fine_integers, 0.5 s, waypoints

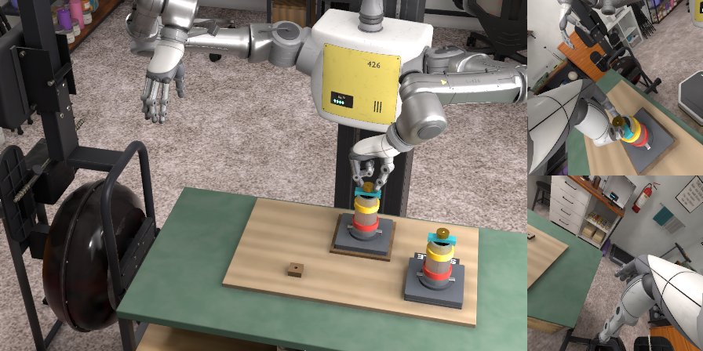R 594 -320 1121, 0 0 -100, 100 0 0, 104, tips 9 -10 133, 25 112 135, 7 113 135, -11 113 131. L 594 170 1030, 1 0 -100, 2 100 0, 10, tips 16 -32 134, 16 -68 135, 7 -48 68, -11 -46 60. Base. Camera 1946 522 2029, -75 -33 -58, -40 92 -1
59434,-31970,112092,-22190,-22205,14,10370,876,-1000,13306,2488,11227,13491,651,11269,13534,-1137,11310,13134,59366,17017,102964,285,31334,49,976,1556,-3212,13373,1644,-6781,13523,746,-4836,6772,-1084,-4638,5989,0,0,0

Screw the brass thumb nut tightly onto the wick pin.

59401,-31992,112106,-22185,-22202,24,10370,877,-993,13308,2491,11221,13493,655,11266,13535,-1140,11305,13136,59134,17045,102923,16705,26608,5,0,1538,-4135,13148,1892,-5339,13127,741,-4792,6820,-1104,-4557,6051,-2,8,4
